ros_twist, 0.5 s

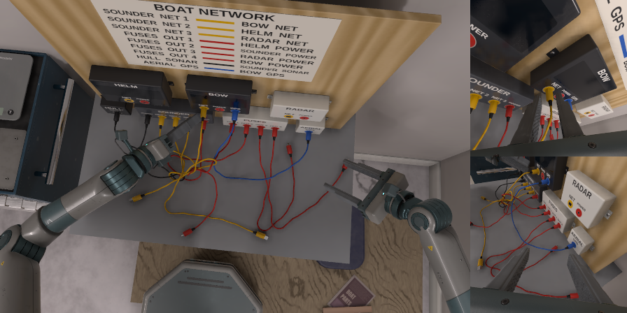R 594 -372 238, 40 61 -68, 83 -56 -1, 75. L 707 41 226, 74 -57 -35, 0 -52 85, 29. Base. Camera 394 -110 1271, 21 2 -98, 11 -99 0

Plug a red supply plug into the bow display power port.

right_twist: {linear: {x: 0.111, y: 0.125, z: -0.136}, angular: {x: -0.25, y: 0.31, z: -0.86}}
right_gripper: {position: 0.075}
left_twist: {linear: {x: -0.095, y: 0.175, z: 0.018}, angular: {x: 0.56, y: 0.03, z: -0.74}}
left_gripper: {position: 0.049}
cmd_vel: {linear: {x: 0.000, y: 0.000}, angular: {z: 0.000}}
